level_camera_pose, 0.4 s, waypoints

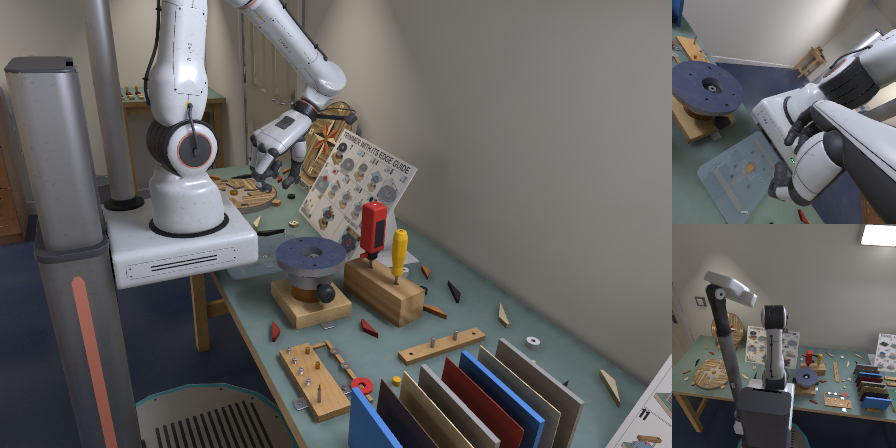R -130 419 1111, -15 99 3, -65 -8 -76, 20, tips 24 38 154, 24 96 156, 8 61 105, -14 57 94, -30 55 85. Base. Camera 1434, 2 41 91, 100 -4 0
R468605528485599503435492424020t500500500i500500500m500500500r500500500l500500500 B500500500

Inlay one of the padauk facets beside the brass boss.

R491606493486598511410491457020
